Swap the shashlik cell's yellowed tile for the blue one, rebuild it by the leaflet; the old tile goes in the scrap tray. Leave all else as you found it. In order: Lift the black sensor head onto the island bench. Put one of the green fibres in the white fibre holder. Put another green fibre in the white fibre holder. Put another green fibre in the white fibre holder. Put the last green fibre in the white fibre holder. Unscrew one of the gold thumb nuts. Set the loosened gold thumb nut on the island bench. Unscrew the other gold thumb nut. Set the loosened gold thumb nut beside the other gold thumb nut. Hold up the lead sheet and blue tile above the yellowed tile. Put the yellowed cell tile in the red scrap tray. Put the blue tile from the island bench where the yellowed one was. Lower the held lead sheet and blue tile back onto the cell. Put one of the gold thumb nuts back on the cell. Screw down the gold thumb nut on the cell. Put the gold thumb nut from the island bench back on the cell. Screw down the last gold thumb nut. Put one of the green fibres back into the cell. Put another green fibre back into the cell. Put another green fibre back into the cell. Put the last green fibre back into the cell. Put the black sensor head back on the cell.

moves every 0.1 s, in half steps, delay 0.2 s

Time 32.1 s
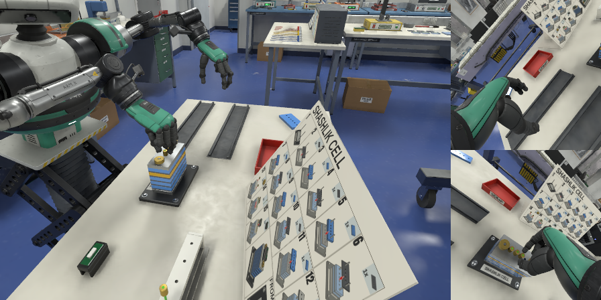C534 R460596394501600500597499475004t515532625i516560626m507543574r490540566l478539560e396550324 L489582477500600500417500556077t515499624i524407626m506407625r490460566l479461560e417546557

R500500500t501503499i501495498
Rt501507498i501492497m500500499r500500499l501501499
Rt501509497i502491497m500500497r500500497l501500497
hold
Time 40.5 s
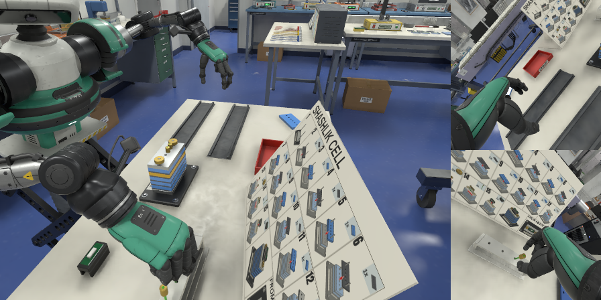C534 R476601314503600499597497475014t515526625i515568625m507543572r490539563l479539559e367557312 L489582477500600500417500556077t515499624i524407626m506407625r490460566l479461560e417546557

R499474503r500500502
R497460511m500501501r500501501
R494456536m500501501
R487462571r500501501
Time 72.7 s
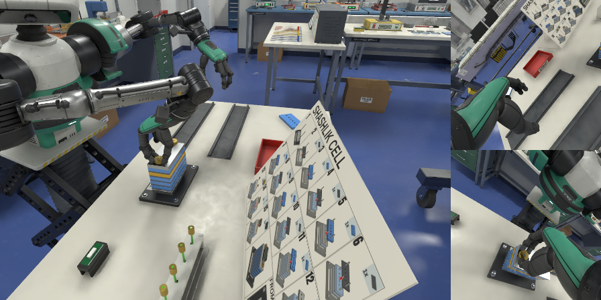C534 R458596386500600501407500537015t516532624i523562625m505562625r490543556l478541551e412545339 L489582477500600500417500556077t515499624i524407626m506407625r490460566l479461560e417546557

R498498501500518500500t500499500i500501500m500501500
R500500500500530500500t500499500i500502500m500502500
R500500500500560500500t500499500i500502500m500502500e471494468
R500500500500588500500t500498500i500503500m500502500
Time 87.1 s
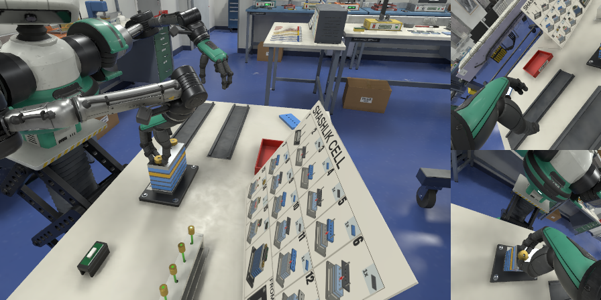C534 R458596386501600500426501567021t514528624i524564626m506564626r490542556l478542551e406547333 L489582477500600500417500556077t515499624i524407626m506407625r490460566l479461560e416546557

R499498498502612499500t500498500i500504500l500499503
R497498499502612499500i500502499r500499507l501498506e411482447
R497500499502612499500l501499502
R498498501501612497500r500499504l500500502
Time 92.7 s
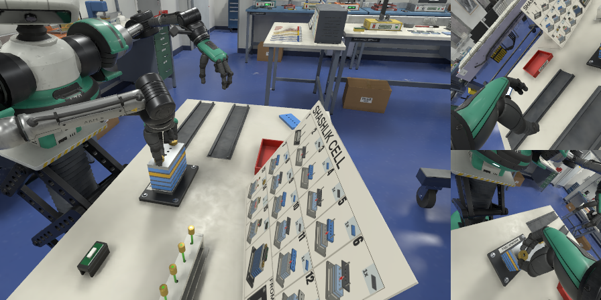C534 R458596385501600501457500590017t515530624i524562625m507563626r490543556l478541551e399550326 L489582477500600500417500556077t515499624i524407626m506407625r490460566l479461560e416546557

R500498500498414501500
R500498500498456501500t499511497i500496499m499492497
hold
hold
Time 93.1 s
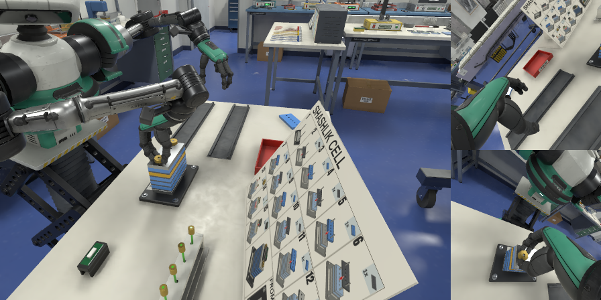C534 R458596386500600501414499551017t516530624i524562625m506562625r490543556l478541551e410548336 L489582477500600500417500556077t515499624i524407626m506407625r490460566l479461560e416546557

hold
R500498500499504498500t500506499i499498500m500496499
R500500500500508500500t501500500i500501500m501500500
R500500500500516500500t500499500i500501500m500501500
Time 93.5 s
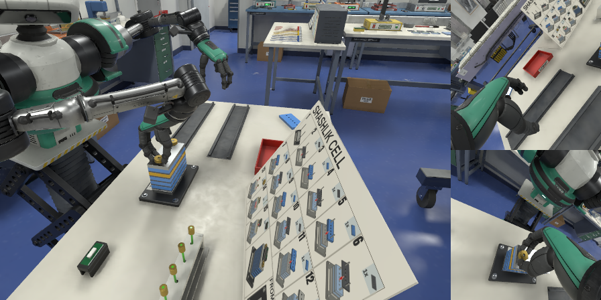C534 R458596386500600501414500552017t515530624i524562625m506562626r490543556l478541551e410548336 L489582477500600500417500556077t515499624i524407626m506407625r490460566l479461560e416546557

R499500498500530500500t500499500i500502500m500502500
R499500498500562500500t500498500i500502500m500502500e460498461
R499500498500592500500t500497500i500503500m500502500
R499498498500608500500m500503500e419492437
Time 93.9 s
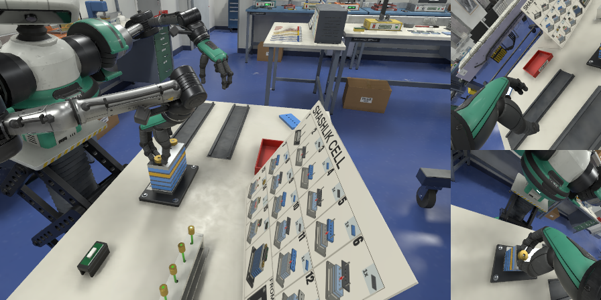C534 R458596386500600501429500571021t516528625i524564625m506565626r490543556l478541551e406548332 L489582477500600500417500556077t515499624i524407626m506407625r490460566l479461560e416546557

R497500499500612500500
R497498499502612499500t500499500i500502500m500503500r500498504l500500503
R498498501501612497500r500499504l500499503e413482457
R498498501501608497500m500501499r500498507l501498506
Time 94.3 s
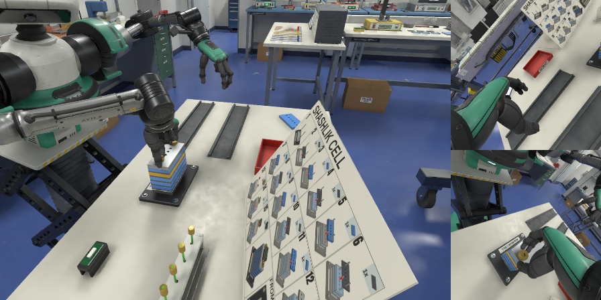C534 R458596385500600500500500600027t515526625i524567625m506568626r490542557l478541552e389547320 L489582477500600500417500556077t515499624i524407626m506407625r490460566l479461560e416545557

R498498501501604497500l500499503
R498500501502598499500r500500503l500500503e452464490 Le498500501
R499498503502592499500r500500502l500500502
R499498503501590497500i499501500r500500502
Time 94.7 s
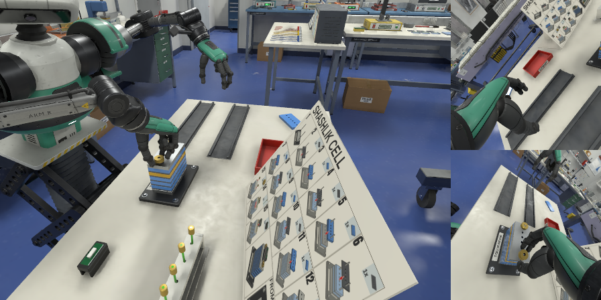C534 R458596385500600500568500574028t515525625i524568625m506569625r490541563l478540557e376541315 L489582477500600500417500556077t515499624i524407626m506407625r490460566l479461560e416545557

R499498503499590498500e511478510
R499498503499590498500r500500502l501500501
R502498503499596498500
R502500503497604499500
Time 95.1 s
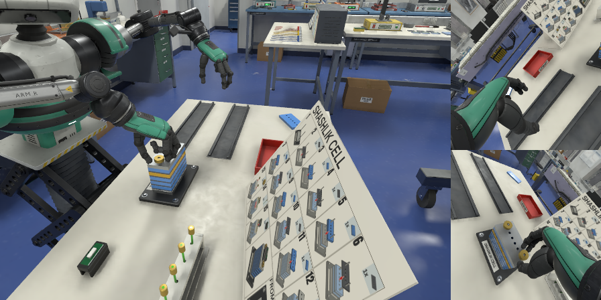C534 R457595386500600501598500519029t515525625i523569625m506569625r490541565l478540559e377536317 L489582477500600500417500556077t515499624i524407626m506407625r490460566l479461560e416545557

R501500502498610501500l500499501
R501498502498612501500e593466567
R501500502497612499500e591464580
R501498502496612500500
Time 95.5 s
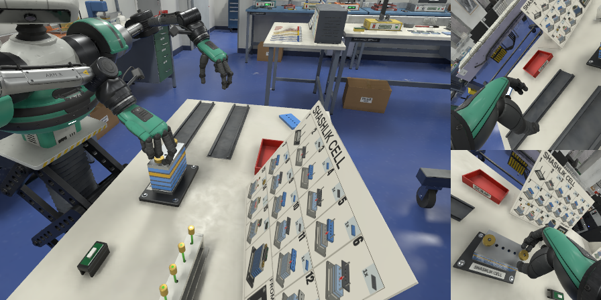C534 R458596386500600502584501445029t515525625i523569625m506569625r490541566l479539560e393530327 L489582477500600500417500556077t515499624i524407626m506407625r490460566l479461560e416545557

R500500500497612502500e569472582
R500500500499612503500e549448592
R500498500498612501500e534440594
R500496500498610501500e533472576
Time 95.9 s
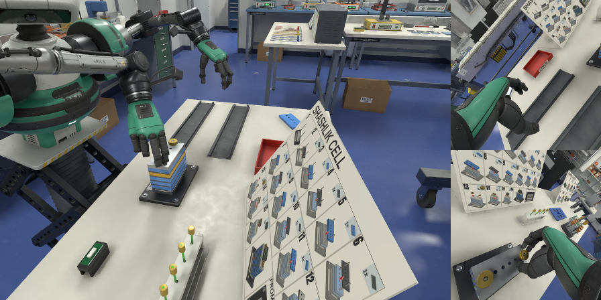C534 R458596387501600502519502402029t515525625i523569625m506569625r490541566l479539560e407523344 L489582477500600500417500556077t515499624i524407626m506407625r490460566l479461560e416545557

R500496500498576501500
R500500500499534503500
hold
hold
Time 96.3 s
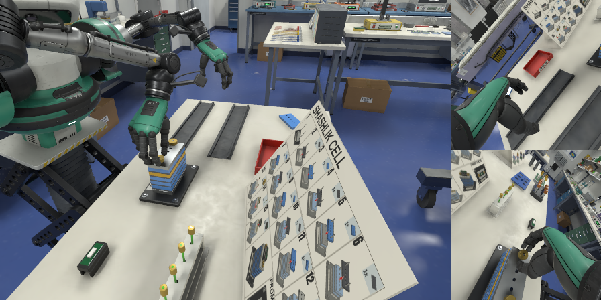C534 R458596387501600501465501406029t515525625i523569625m506569625r490541566l479539560e412520354 L489582477500600500417500556077t515499624i524407626m506407625r490460566l479461560e416545557

R497498499500496500500t500502500m500499500
R499498498500494500500t500505500i500496500m500496500
R499500498500494500500t500505500
R500500500500494500500t500505500m500496500
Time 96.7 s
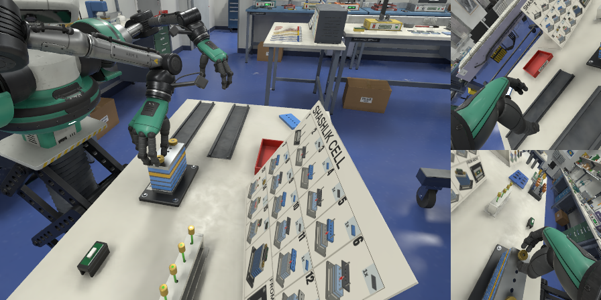C534 R458596387501600501467501406026t515527625i523568625m506568625r490541566l479539560e411520354 L489582477500600500417500556077t515499624i524407626m506407625r490460566l479461560e416545557

R500500500500494500500t499500500i500496500m500496500
R500498500500492500500i500496500m500496500
R500500500500482500500i500496500m500498500
R500500500500466500500t500506499i500500499r500500499l500500499e489488493
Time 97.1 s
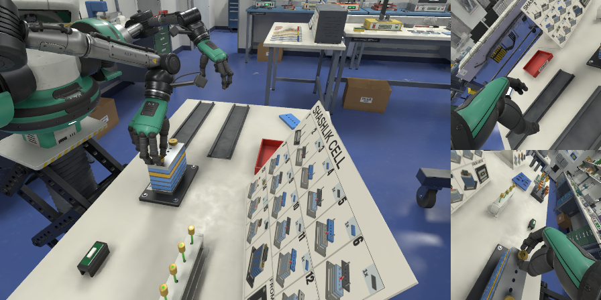C534 R458596387501600501471501404020t515529625i523564625m506563625r490541566l479539560e411519353 L489582477500600500417500556077t515499624i524407626m506407625r490460566l479461560e416545557

R500500500500436500500t501510498i500498499m500498499r500500497l501501498
R500498500500408500500t501512497i499496499m500496498l501500497
R499498498500394500500t501511497i499495499r500500497l501501497e448484445
R499498498500392500500m500495498r500500497
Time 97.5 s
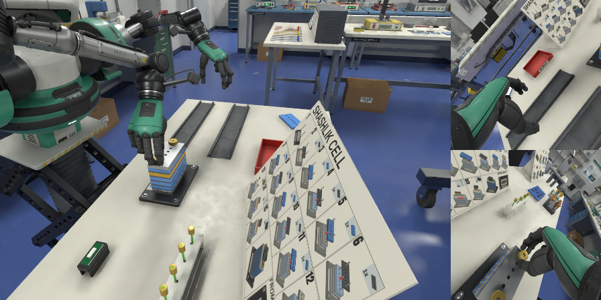C534 R458596387500600501514501401017t515531624i524564625m506563625r490541564l479539558e407517348 L489582477500600500417500556077t515499624i524407626m506407625r490460566l479461560e416545557

R499498498500392500500r500500497l501500498e430500428
R499498498500390500500t500511497r500500497l500500498
R499498498500390500500r500500497l500500498e416526420
R499500498502392499500
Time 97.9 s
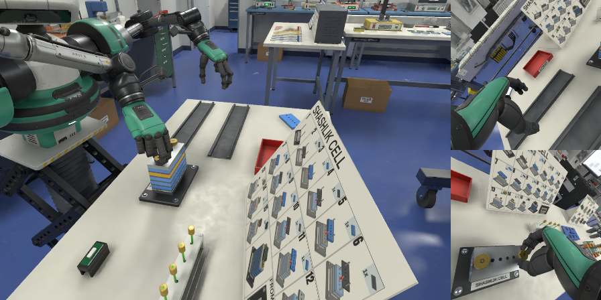C534 R458596386500600500586500449017t516531624i523564625m506562625r490540560l479540555e393517334 L489582477500600500417500556077t515499624i524407626m506407625r490460566l479461560e416545557

R499500498503394501500t499510497r500501497l500501498e422542438
R499500498501398502500
R500498500502406499500
R500500500502414499500r499501499l500501499
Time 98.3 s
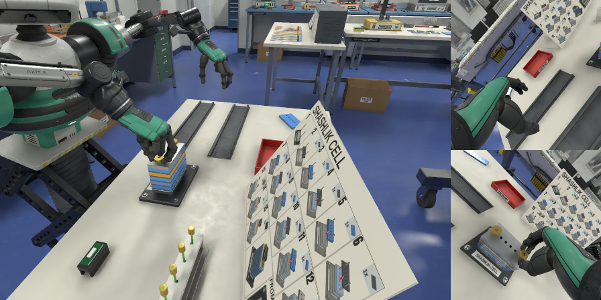C534 R458595386500600499599500512016t516532624i523564625m506563625r490541558l479541553e378525321 L489582477500600500417500556077t515499624i524407626m506407625r490460566l479461560e416545557

R500498500503418501500e490556476
R500498500501416502500
R502500499501412502500r500501499l500500499
R500500500500406500500
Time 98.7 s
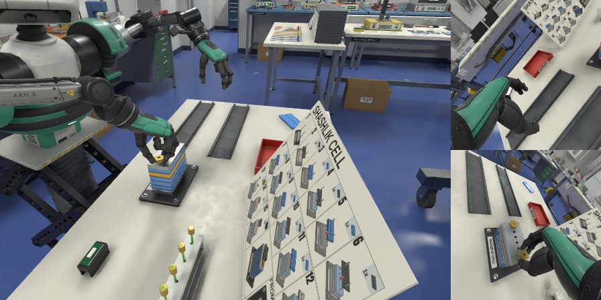C534 R458595385500600500575500567017t515531624i523564625m506563625r490542557l478542552e375535317 L489582477500600500417500556077t515499624i524407626m506407625r490460566l479461560e416545557

R500500500500398500500
R500500500500390500500
R500498500501388502500e581520537
R500498500501390502500
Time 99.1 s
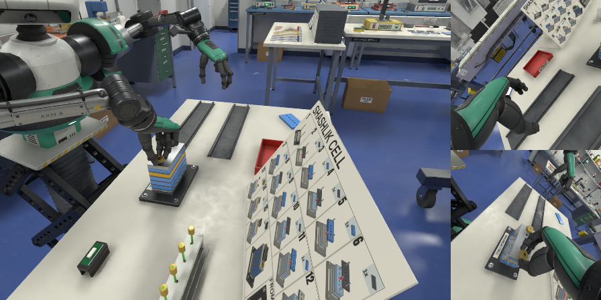C534 R458596385501600500513500599017t515531624i523564625m506563625r490543556l478541551e386544319 L489582477500600500417500555077t515499624i524407626m506407625r490460566l479461560e416545557

R500500500500390500500e583508555
R500500500500390500500
R500498500500390500500e573500565
R500498500498416501500
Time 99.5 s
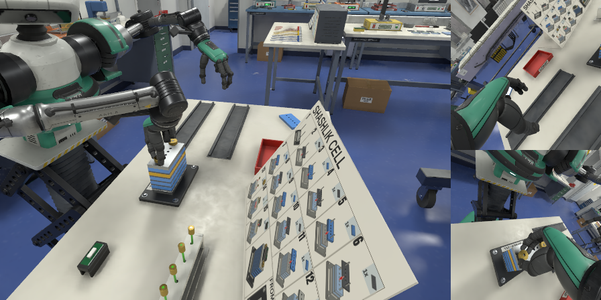C534 R458596385501600501439500579017t515531624i523564625m506563625r490543556l478541551e403546330 L489582477500600500417500556077t515499624i524407626m506407625r490460566l479461560e416546557

R498498501497458499500
hold
hold
Rt498510497m500496498
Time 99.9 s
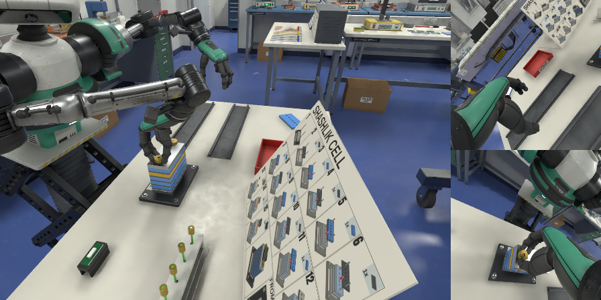C534 R458596386501600501414500550017t515531624i523564625m506562625r490543556l478541551e410546336 L489582477500600500417500556077t515499624i524407626m506407625r490460566l479461560e416545557

R500498500498504501500t499505499i500498499m500498499
R500498500500510500500t501500500i500501500m500501500
R497498499500518500500t501499500
R497500499500530500500t500498500i500502500m500502500
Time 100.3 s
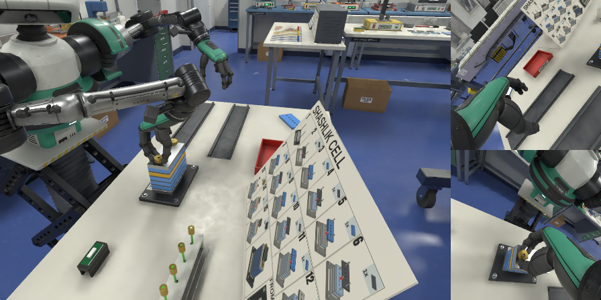C534 R458596386500600501415500553018t515531624i524564625m506563625r490543556l478541551e409546336 L489582477500600500417500556077t515499624i524407626m506407625r490460566l479461560e416545557

R499500498500562500500t500498500i500502500m500502500e461492463
R499500498499592498500t500497500i500504500m500503500
R499498498499608498500t501497500i500502500m500503500
R497498499502612499500t500497500m500503500r500498502l500499501e415490442
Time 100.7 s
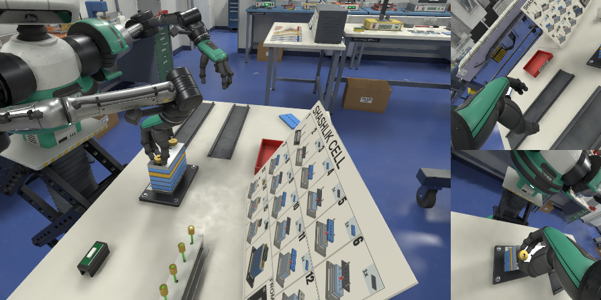C534 R458596386500600499452501588025t515527625i524568625m506566625r490543556l478541551e402545329 L489582477500600500417500556077t515499624i524407626m506407625r490460566l479461560e416545557

R499498498502612499500r500498506l501498505
R497498499502612499500i500501500r500500505l500499504
R498498501501610497500r500500503l501499503e420472469
R498498501501608497500r500500502l500500502e434454484 Le502504499
